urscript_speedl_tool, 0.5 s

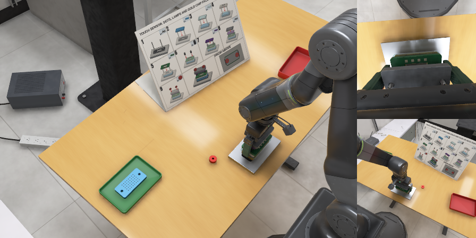R 248 1026 688, 0 100 0, -65 0 -76, 110. Base. Camera 1863, 0 80 60, 100 0 0

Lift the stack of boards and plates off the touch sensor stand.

speedl(in_tool([0.001, 0.000, 0.022, 0.00, 0.00, 0.00]), a=5)
rq_move(0)
set_base([0.000, 0.000, 0.000])
